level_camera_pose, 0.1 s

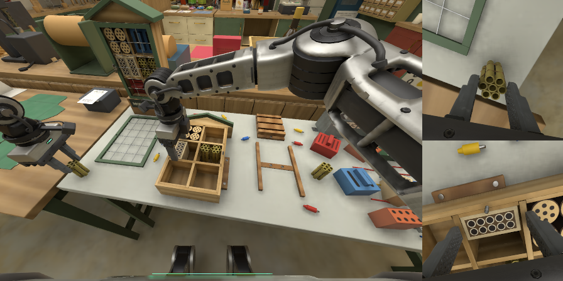R -106 362 294, 0 100 -1, 16 1 99, 83. L -442 381 238, 0 100 0, 4 0 -100, 35. Base. Head 0 49. Camera 443, 0 75 66, 100 0 0
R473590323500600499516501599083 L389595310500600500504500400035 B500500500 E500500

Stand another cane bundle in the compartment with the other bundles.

R476586323500600499516501599083 L389591310500600500504500400029
